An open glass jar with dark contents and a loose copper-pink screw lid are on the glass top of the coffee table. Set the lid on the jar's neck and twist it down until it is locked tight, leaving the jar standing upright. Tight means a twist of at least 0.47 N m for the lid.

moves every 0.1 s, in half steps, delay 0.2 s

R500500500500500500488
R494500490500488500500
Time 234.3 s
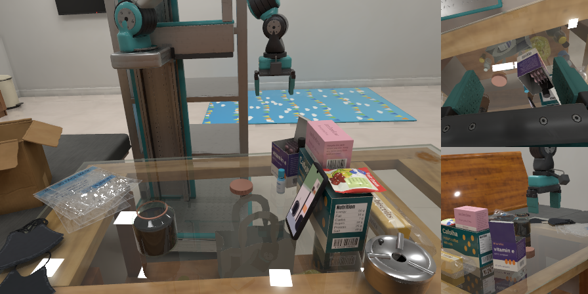C524 R539562489500600500600500493094e496449503

R485502474500470500500
R473506456500450500500
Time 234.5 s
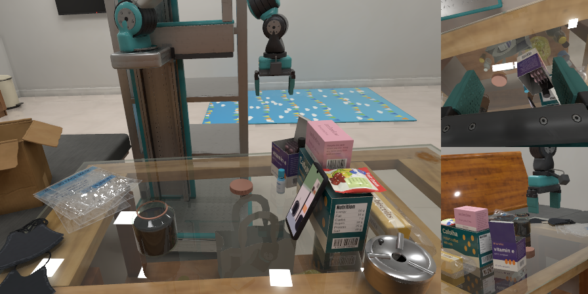C524 R539563489500600500600500496082e496449502

R465508442500436500500
R460512433500426500500
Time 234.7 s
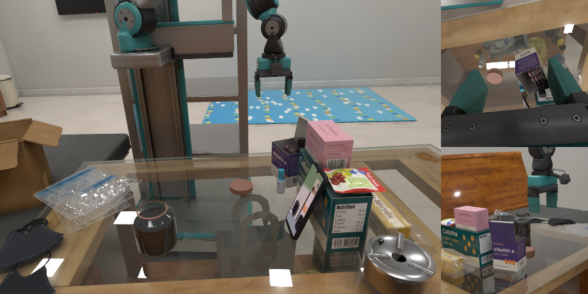C524 R537563485500600500599500512082e495448499

R458514429500422500500
R458516429500422500500
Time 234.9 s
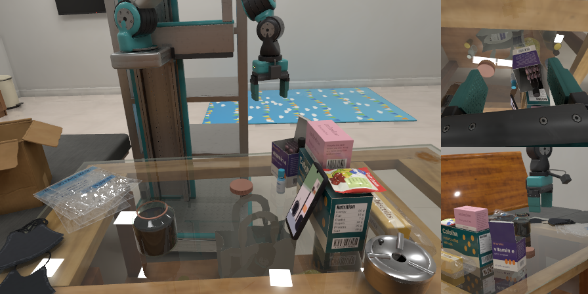C524 R532564478500600500593500537082e493449495

R456520426500422500500
R457526428498422501500
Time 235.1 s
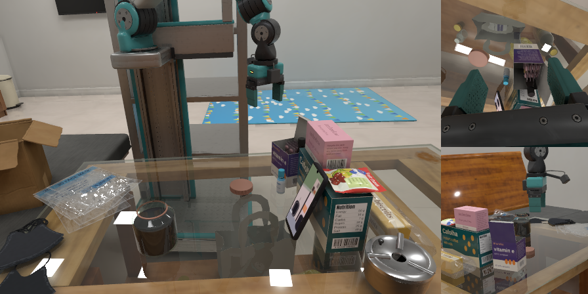C524 R529565473500600500583500556082e493449492

R456532426498422501500
R458542425500422500500
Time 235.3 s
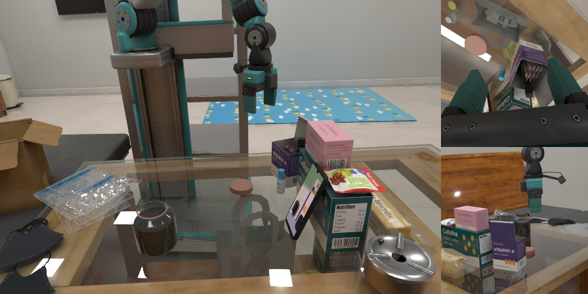C524 R523568463500600500560500580082e490451484

R456556421500422500500
R458574429500428500500
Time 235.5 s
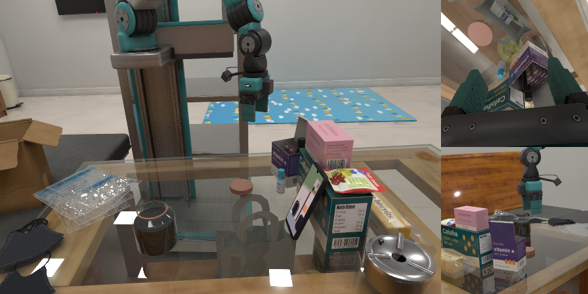C524 R519572455500600500535500594082e488454478

R460596433500432500500
R469606449500448500500
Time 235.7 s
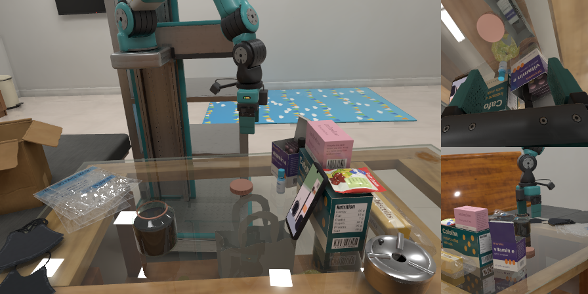C524 R516577450500600500516500599082e488457475

R480608463497464499500
R489590481497482499500
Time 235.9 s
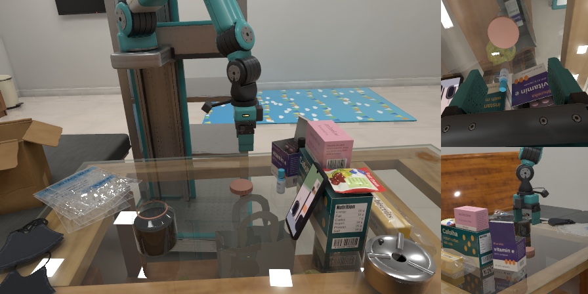C524 R511591442500600501490499599082e488470465

R495574491500492500500
R499542498500498500500
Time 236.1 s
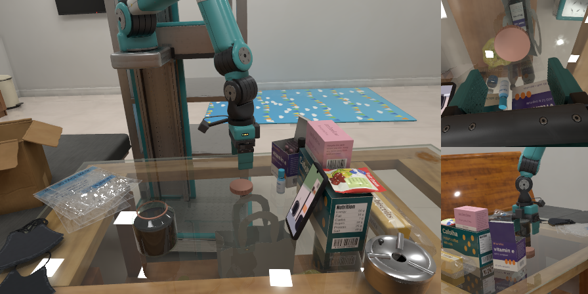C524 R510601440500600500482500598082e489479462

hold
R500502500
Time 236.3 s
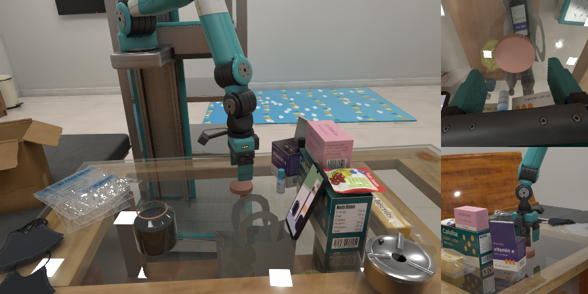C524 R509605439500600501481499598082e489482461

hold
hold
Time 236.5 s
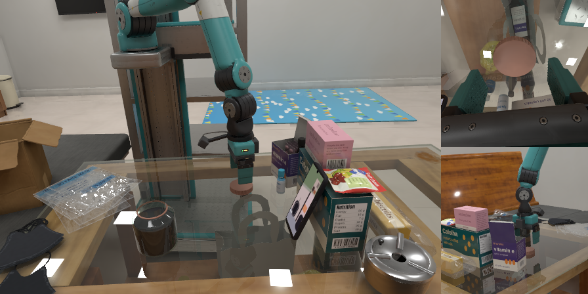C524 R509607439500600500481500598082e489484461

R501510502
R501528502
R500542500
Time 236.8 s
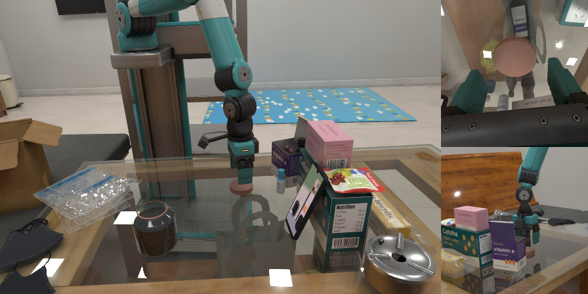C524 R509607439500600500481500598082e489485460

R498544501
R500536500
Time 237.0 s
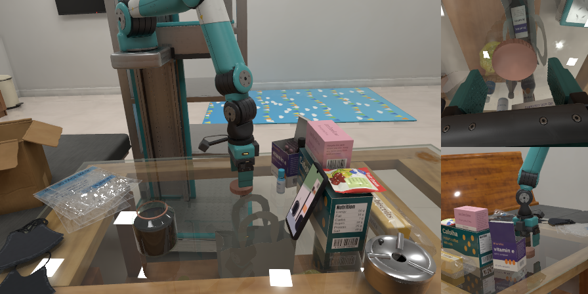C524 R509610440500600500481500598082e490486460

R500526500
R500514500
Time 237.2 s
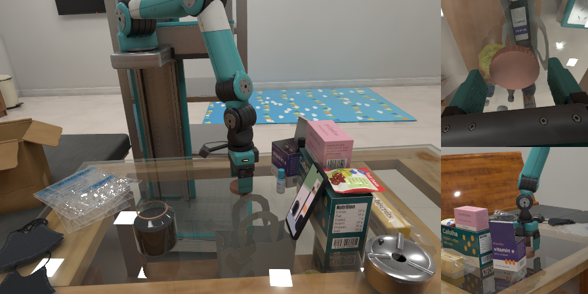C524 R509615440500600500481500598082e490492460

R500506500500500500460
R500502500500500500460
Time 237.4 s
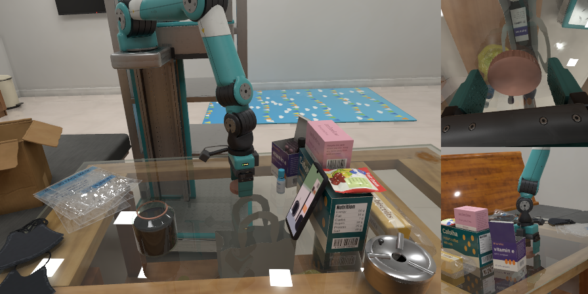C524 R509617440500600500481500598082e490494459

R500502500500500500460
R500500500500500500490
